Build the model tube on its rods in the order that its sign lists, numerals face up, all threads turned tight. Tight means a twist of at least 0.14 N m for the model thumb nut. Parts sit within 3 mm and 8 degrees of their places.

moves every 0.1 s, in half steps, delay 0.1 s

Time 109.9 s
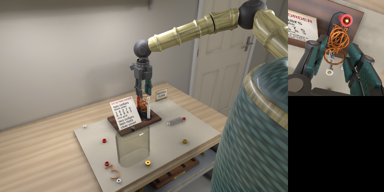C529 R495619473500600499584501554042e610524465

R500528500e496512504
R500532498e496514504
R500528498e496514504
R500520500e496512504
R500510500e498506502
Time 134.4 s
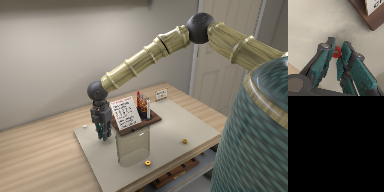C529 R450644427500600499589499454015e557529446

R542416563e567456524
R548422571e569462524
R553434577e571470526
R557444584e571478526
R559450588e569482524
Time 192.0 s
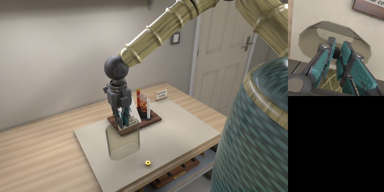C529 R474616407501600500585499553014e572494434

hold
hold
R500500498500500500534
hold
hold
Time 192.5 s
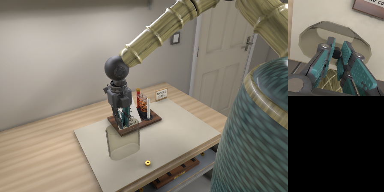C529 R474616407501600500585499553033e572494434

hold
hold
R500500500
R500490500500498500500
R504472498500494500500
R511460491500484500500e526490508
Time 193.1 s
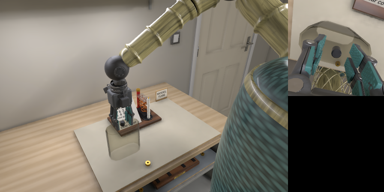C529 R474615407501600500584499554048e573493434

R523462481500468500500
R538476472498450500500
R550496463498432500500e538514530
R557514455500420500500e534526536
R559522456500418500500e528530536
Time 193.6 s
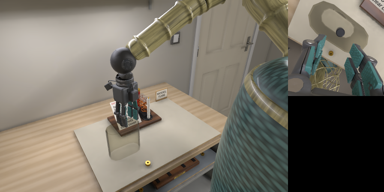C529 R484609400500600500552500585048e583495441

R555526459500426498500e518530531
R544536465498438498500
R532558476498454498500
R523588483500468500500e473544518
R517604485500476500500e461554518
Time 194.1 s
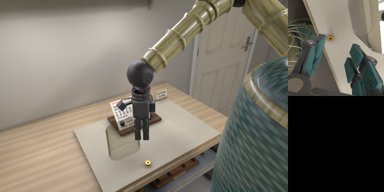C529 R496621391501600500496500600048e583504447

R515606487500478500500e457556513
R513592489500482500500e461548508
R510564493500488500500e474534504
R506536496500492500500
R502516498
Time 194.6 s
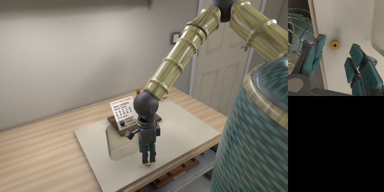C529 R500644388501600500479501598048e574515450

hold
R500498500
hold
hold
R500512498
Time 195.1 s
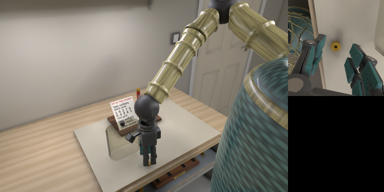C529 R500645388501600500478501598048e574515450

R498526498500502500500
R498528498
R500524500
R502520500e496514506
R500514500
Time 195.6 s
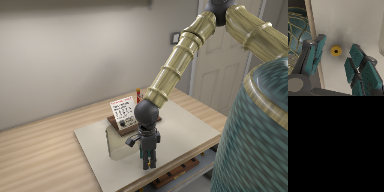C529 R500651388501600500479501598048e570519450

hold
hold
R500500498
hold
R500500500500500502465
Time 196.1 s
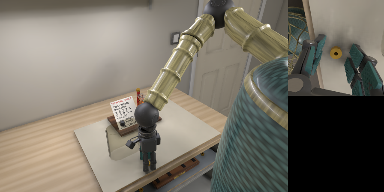C529 R500653388501600500479501598048e570520450

hold
R500500500500500500500
hold
R500500500
hold
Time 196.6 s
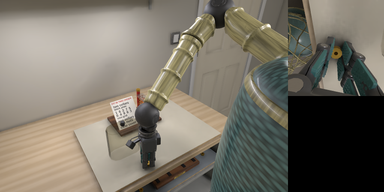C529 R500653388500600499479501598017e570520450

R500498500
R500482502500498500500
R502462508500492500500
R503436520500482500500e545474511
R502416532500472500500e563472516
R504404540500464500500e573470517
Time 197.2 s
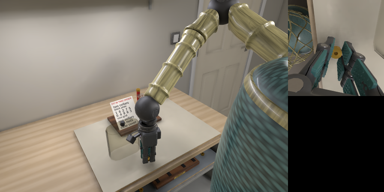C529 R500642391500600500470500595017e579514452

R503398546500460498500e577472517
R503398548500458498500e573478515
R503410548500456500500e567488516
R503434556500448500500e559504520
R504462566500442498500e551522525
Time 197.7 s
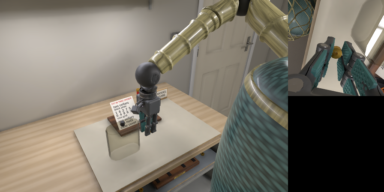C529 R501616404500600500435500576017e599509456

R503482576500432498500e548538531
R505490586500424500500e548546531
R507494589500420500500e548546529
R507494589502420500500e544544527
R505494588502420500500e539542522
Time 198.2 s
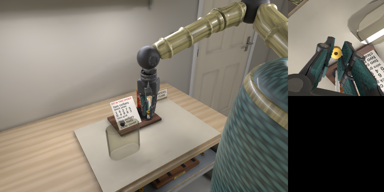C529 R502611426500600499402501517017e612521465

R503494588502418500500e535542520
R505494588500418500500e531536516
R507494587500420500500e529534514
R505498580502426500500e525536514
R504504570502436500500
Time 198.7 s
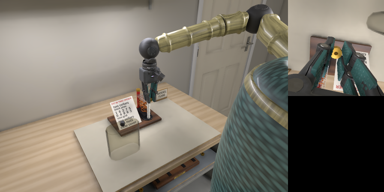C529 R503610448500600498413500451017e620530468

R501506552500452500500
R502508532500468500500
R501506514502484500500
hold
hold
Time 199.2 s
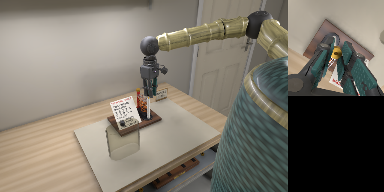C529 R504612461500600499439500421017e622535470

R500498500
R500498500
hold
hold
R498498498
hold
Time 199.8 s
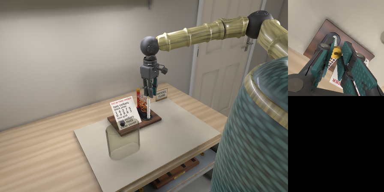C529 R504612461500600499439500421017e622535470

hold
hold
R494504508
R487510515e492514504
R487514511500500502500
